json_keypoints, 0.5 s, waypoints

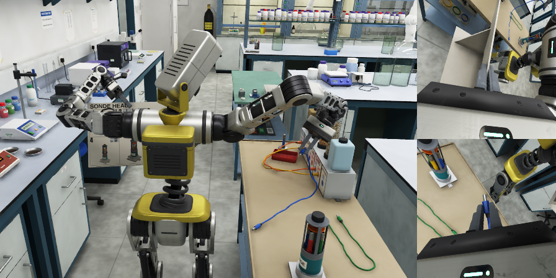R 36 -497 344, -32 56 -76, 38 81 43, 14. L 415 259 377, -25 -70 -67, -86 -15 48, 3. Base. Camera -1189 -166 886, 92 2 -38, 3 -100 2
{"right": {"points": [74.5, -563.7, 435.9, 29.7, -510.3, 336.8, 42.6, -482.9, 351.4]}, "left": {"points": [445.3, 342.7, 457.8, 404.9, 257.2, 383.0, 424.6, 260.5, 372.0]}, "base": [0.0, 0.0, 0.000]}

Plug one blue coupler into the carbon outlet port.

{"right": {"points": [103.4, -562.9, 508.4, 62.1, -551.5, 395.8, 57.5, -532.6, 401.3]}, "left": {"points": [445.4, 342.9, 458.2, 406.0, 257.4, 383.2, 423.3, 260.3, 373.4]}, "base": [0.1, 0.0, 0.000]}
